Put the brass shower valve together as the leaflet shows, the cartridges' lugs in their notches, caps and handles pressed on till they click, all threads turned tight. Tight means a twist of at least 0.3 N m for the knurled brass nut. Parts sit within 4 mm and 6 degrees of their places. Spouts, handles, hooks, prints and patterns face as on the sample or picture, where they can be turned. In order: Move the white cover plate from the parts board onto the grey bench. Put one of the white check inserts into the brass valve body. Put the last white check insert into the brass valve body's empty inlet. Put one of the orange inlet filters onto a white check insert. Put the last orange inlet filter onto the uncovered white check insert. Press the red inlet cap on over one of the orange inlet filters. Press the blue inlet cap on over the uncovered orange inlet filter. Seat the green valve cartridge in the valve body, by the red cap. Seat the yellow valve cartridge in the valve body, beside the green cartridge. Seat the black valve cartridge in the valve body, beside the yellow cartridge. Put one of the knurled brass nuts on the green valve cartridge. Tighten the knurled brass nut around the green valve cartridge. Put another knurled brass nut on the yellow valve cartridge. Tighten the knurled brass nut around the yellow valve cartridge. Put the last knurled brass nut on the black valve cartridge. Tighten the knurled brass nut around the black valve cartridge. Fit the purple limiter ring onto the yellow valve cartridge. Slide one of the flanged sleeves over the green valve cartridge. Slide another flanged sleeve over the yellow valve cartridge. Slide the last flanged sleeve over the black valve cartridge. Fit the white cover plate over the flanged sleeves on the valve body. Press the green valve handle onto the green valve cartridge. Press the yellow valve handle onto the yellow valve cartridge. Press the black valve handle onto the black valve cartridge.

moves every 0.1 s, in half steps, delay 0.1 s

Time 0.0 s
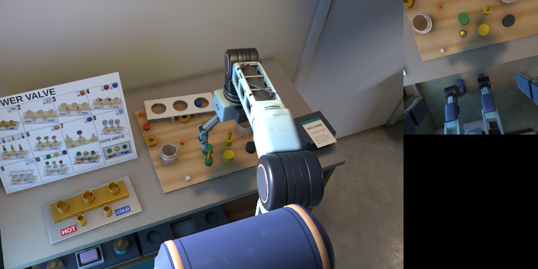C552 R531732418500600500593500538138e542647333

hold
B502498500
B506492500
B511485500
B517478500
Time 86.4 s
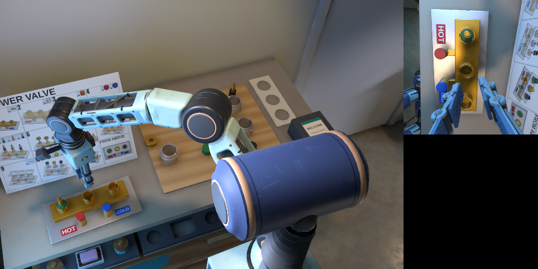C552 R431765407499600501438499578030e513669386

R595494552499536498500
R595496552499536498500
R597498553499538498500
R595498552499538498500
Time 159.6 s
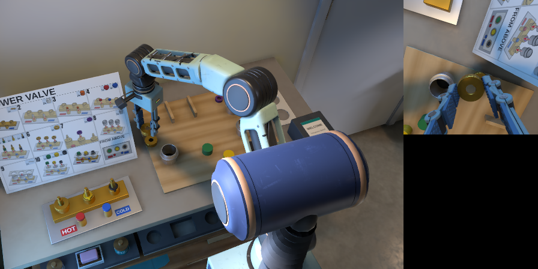C552 R468764452500600501415500553043e534667401

R440494427498464501500
R442496431500464500500
R443498428500464500500
R443500428498464501500
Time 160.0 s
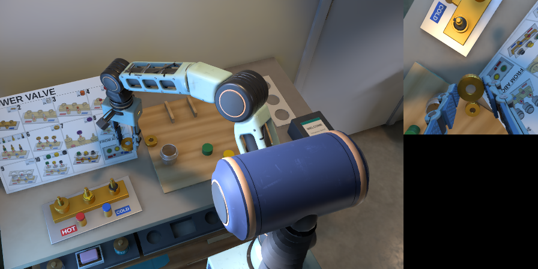C552 R455763436500600501404500527043e529666397

R444502430498462501500
R441504429500462500500
R440504427500464500500
R442504426501464502500
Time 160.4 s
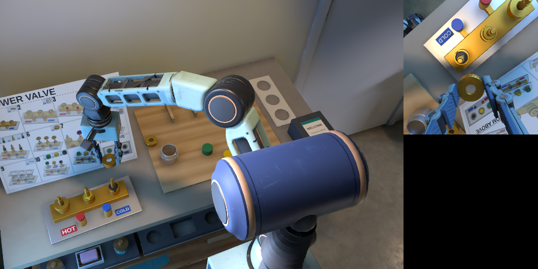C552 R442764420500600500400500500043e523668394

R444506432501464502500
R451514438498464501500
R457526446498464501500
R474532467501472502500
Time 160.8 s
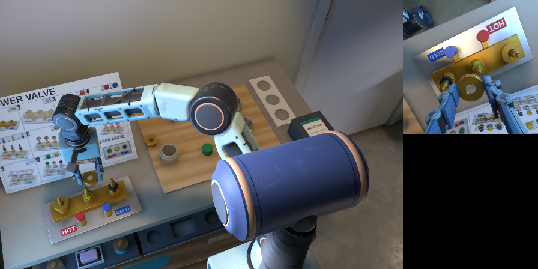C552 R431766406500600500404500473043e515672392

R488532487501480502500
R499520498
hold
hold
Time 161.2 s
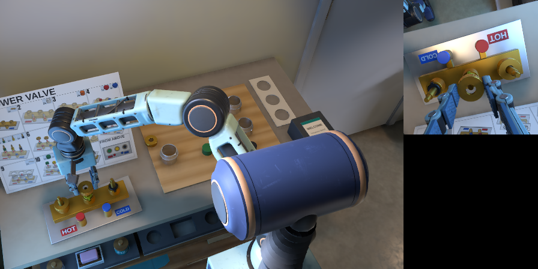C552 R428772403500600500408500461043e511675393

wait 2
R500500500
R498502501
R498506501
R500510500
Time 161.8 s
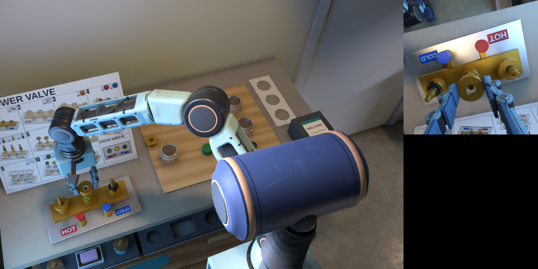C552 R428772403499600500408500461043e511675393

R500512500
R500512500
R500512500
R500510500
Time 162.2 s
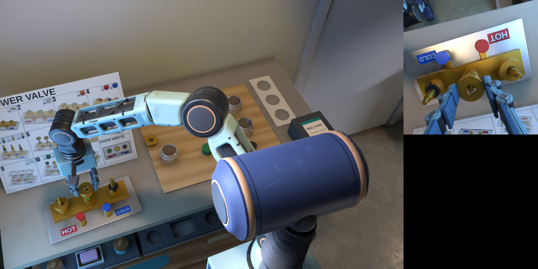C552 R428774403500600500408500461043e511676393

R501510502
R501512502
R500512500499500498500
R500510500
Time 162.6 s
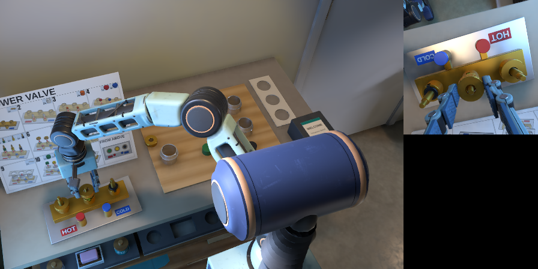C552 R428777403500600500408500461043e510676394

R500510500
R500510500
R500510500
R500510500
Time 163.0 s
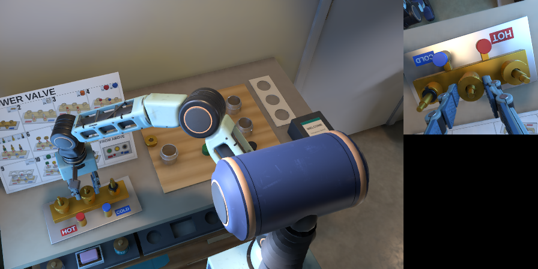C552 R428779403500600500408500461043e509678394

R500510500
R500508500
R500508500
R502506499
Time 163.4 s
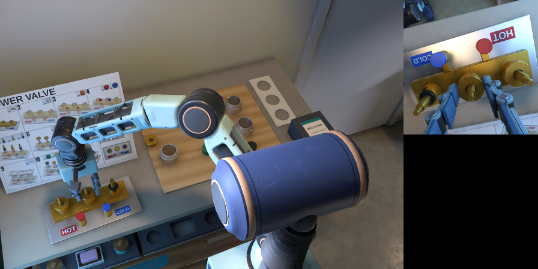C552 R428782403500600500408500461043e509679394

R501506497
R501506497
hold
R500500500
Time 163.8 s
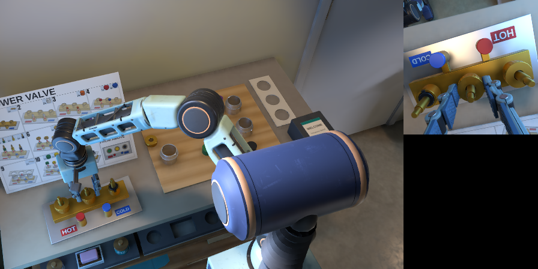C552 R428783403500600500408500461043e508679395

hold
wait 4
R501500497500542500500
R501500497500584500500
R502500499500602500500
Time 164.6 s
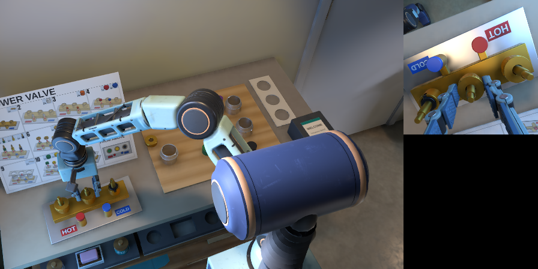C552 R428783403500600500402500481043e508678394

R502500499500602500500
R502500499500604500500
R502500499500604500500
R502500499500602500500
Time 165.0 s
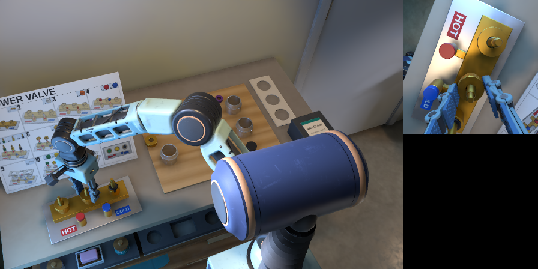C552 R428783403500600500416500554043e506676388

R502502499500604500500
R502502499502604499500
R502502499502604499500
R502502499500602500500
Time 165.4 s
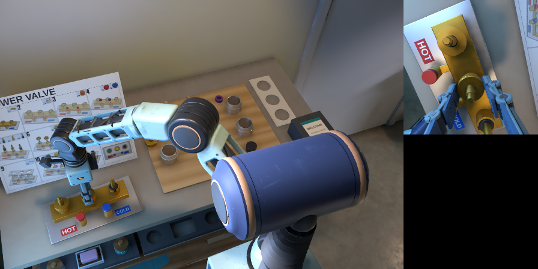C552 R428783403500600500478500597043e504675382

R502502499500602500500
R502502499500602500500
R502502499500604500500
R502502499500604500500
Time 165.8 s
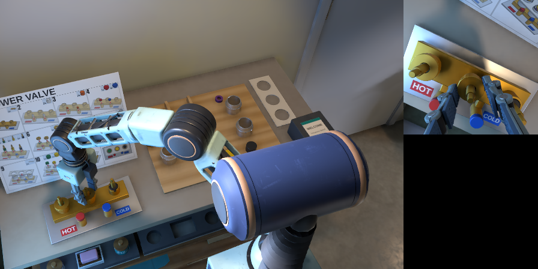C552 R428783403500600500552500586043e502674377

R502502499500602500500
R502502499500602500500
R502502499500604500500
R502502499500602500500
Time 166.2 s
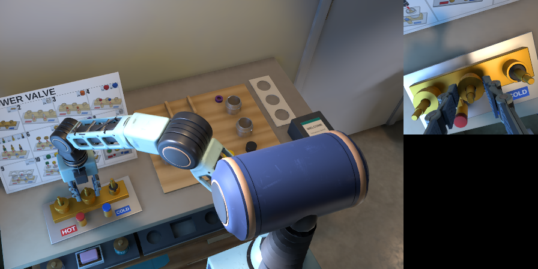C552 R428783403500600500597500526043e500674372

R502502499500602500500
R502502499500602500500
R502502499500602500500
R502502499500602500500
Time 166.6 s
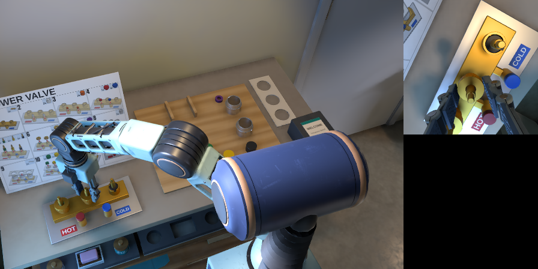C552 R428783403500600500587500451043e498674366

R502504499502594499510
R502504499502558499509
R502502499500522500500
hold
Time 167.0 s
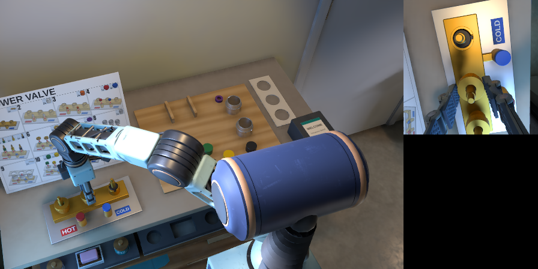C552 R428783403500600500549500413043e496675362

hold
R500502500
R498500501500490500500
R498500501500452500500
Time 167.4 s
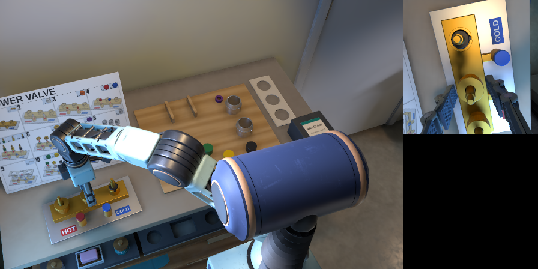C552 R428783403500600500549500413052e496675361

R500500500500412500500
R501498502500392500500
R500500500500390500500
R500500500500388500500
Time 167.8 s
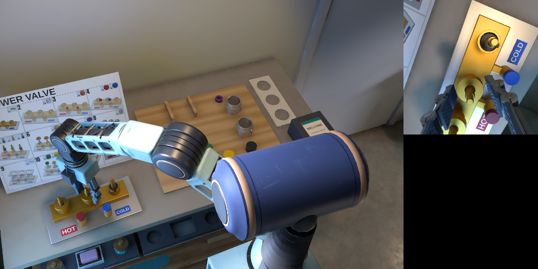C552 R428783403500600500591500460052e498674366

R500500500500388500500
R500498500500390500500
R500500500499388498500
R500500500499388498500
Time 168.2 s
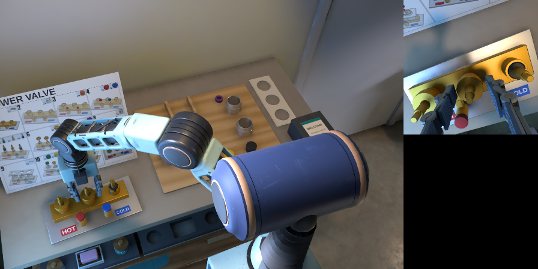C552 R428783403500600501591500542052e500674371

R500500500500390500500
R499500498500390500500
R499500498500388500500
R500500500499390498500
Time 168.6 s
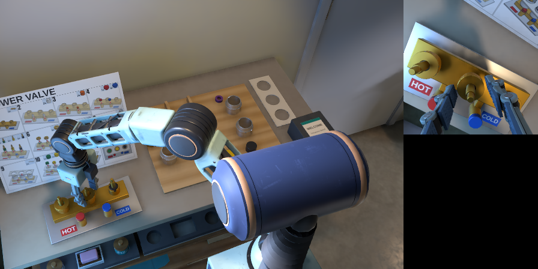C552 R428783403500600501530499595052e503674378

R501500502499390498500
R500500500500390500500
R500500500498386501500
R500500500500388500500
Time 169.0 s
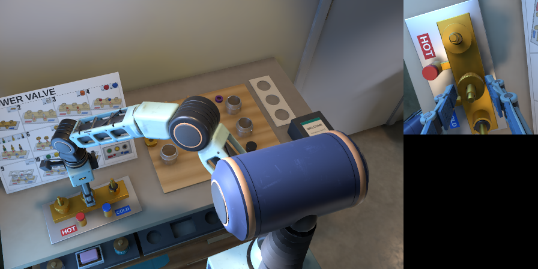C552 R428783403500600501450499586052e505675384

R500500500500388500500
R499500498499388498500e506508521
R500500500500396500500
R500500500500436500500
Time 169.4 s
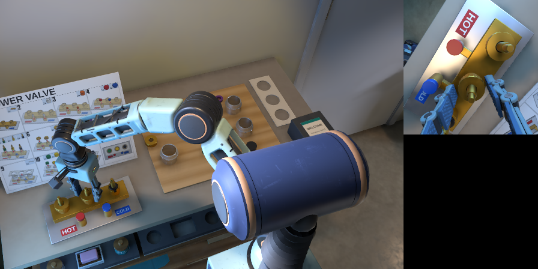C552 R428783403500600500402500521052e507677390

hold
hold
R500500500500502500480
hold
R500500500500500500500
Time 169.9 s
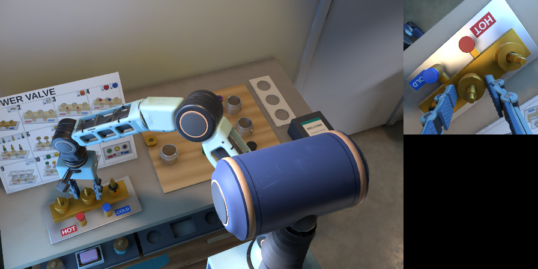C552 R428783403500600500400500502052e507677391

hold
hold
hold
hold
hold
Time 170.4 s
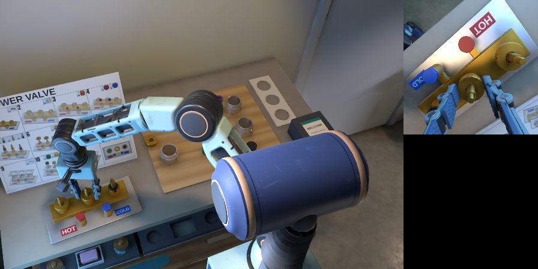C552 R428783403500600500400500502043e507677391

hold
hold
hold
hold
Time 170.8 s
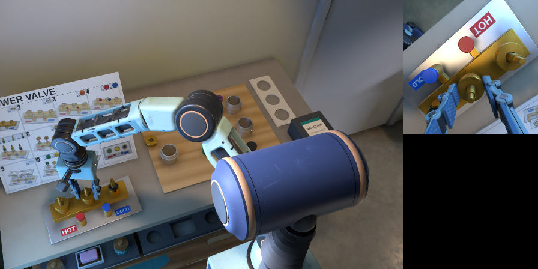C552 R428783403500600500400500502042e507677391

R502502499500546500500
R502502499500592500500
R502502499500606500500
R502502499500608500500
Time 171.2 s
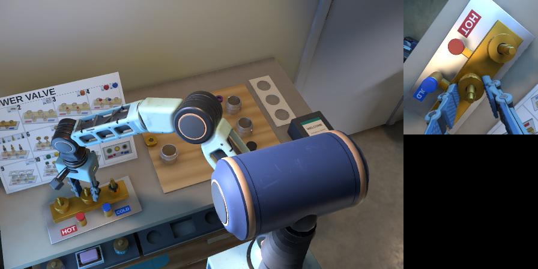C552 R428783403500600500406500534042e506676389

R502502499500610500500
R502502499500610500500
R502502499500610500500
R504502498500612500500
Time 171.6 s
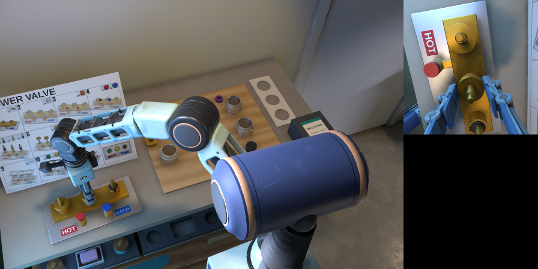C552 R428783403500600500460500592042e504675383

R504502498500610500500
R504502498500610500500
R504502498500610500500
R504502498500612500500
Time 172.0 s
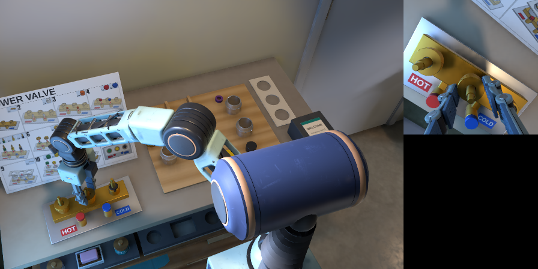C552 R428783403500600500540500592042e502674377

R504502498500612500500
R504502498500610500500
R504502498500610500500
R504502498502612499500
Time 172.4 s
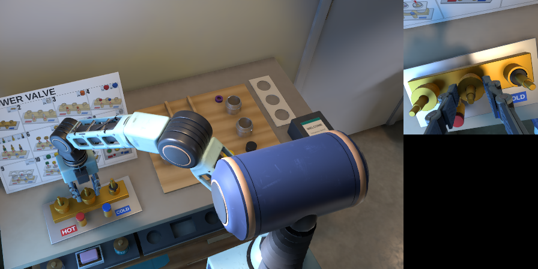C552 R428783404500600500594500534042e500674372

R502502499502608499500
R502502499500612500500
R502502499502612499500
R502502499502612499500
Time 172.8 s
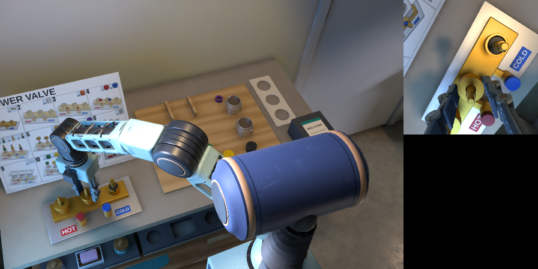C552 R428783403500600500589500454042e498674366

R502502499502608499500
R502502499502600499510
R500502500502562499500
R500500500503522501500
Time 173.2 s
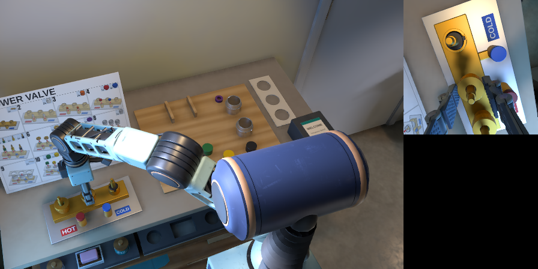C552 R428783403500600500528500404045e495676360

hold
R500498500500492500500
R498500501499452498500
R498500501500410500500
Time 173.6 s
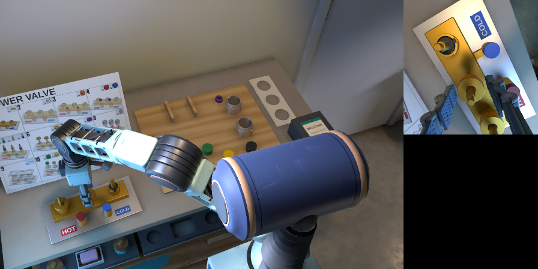C552 R428783403500600501521501402052e495676359

R500500500500392500500
R500498500500388500500
R500500500500390500500
R500500500499388498500
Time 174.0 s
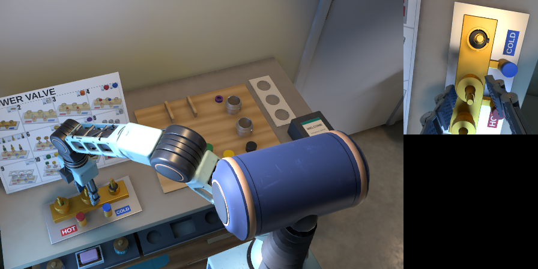C552 R428783403500600501581500441052e497674365

R500500500499388498500
R500500500500388500500
R500500500498390501500
R500500500499390498500
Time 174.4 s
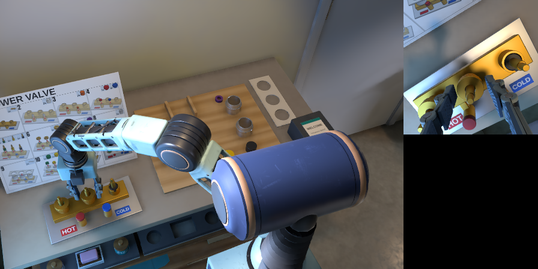C552 R428783403500600501598500521052e500674371

R500500500499388498500
R499500498500388500500
R500500500500388500500
R500500500500390500500
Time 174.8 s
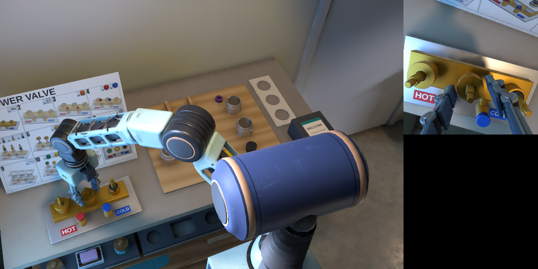C552 R428783403500600501549499587052e502674377

R500500500499388498500
R500500500499390498500
R500502500500388500500
R500502500498386501500
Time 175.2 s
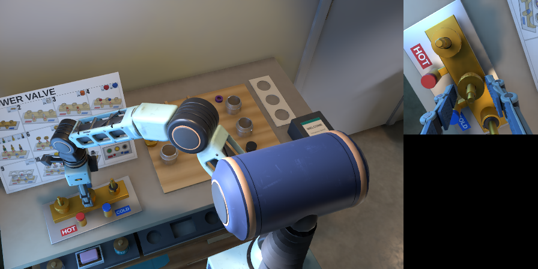C552 R428783403500600501470499595052e504675383

R500500500500388500500e507508523
R500500500500390500500
R501500497500388500500
R500500500500398500500
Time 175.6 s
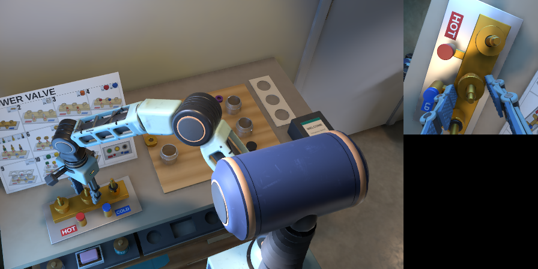C552 R428783403500600501408500540052e507676389

R500500500500436500500
R500500500500476500500
hold
R499500498500500500480
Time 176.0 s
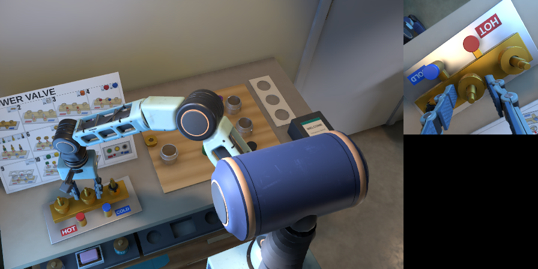C552 R428783403500600501400500492052e508678392

hold
hold
hold
hold
hold
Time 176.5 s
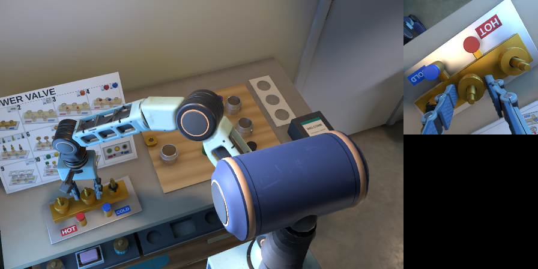C552 R428783403500600501400500492047e508678392

hold
hold
hold
hold
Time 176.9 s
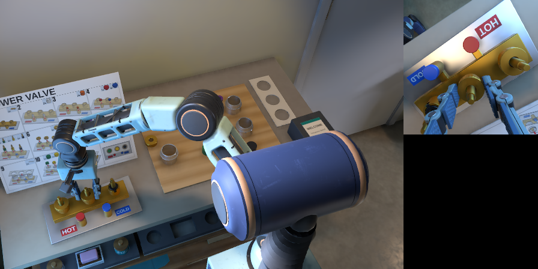C552 R428783403500600501400500492043e508678392

hold
hold
R501500502499544498500
R501500502499586498500
R501500502500600500500
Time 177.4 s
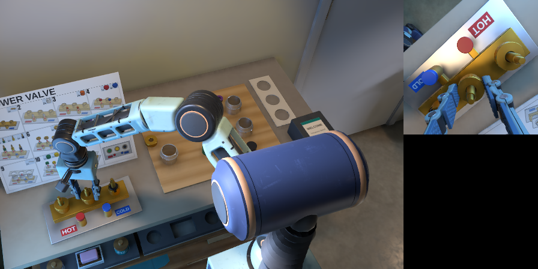C552 R428783403500600500401500514043e507677392

R503500501500602500500
R503500501500604500500
R503500501500602500500
R503500501500602500500
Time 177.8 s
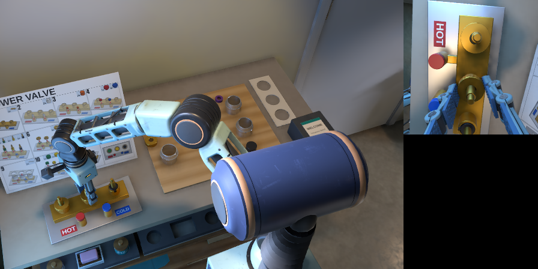C552 R428783403499600500438500578043e506676386

R504500500499602498500
R504500500499602498500
R504500500499602498500
R504500498499602498500
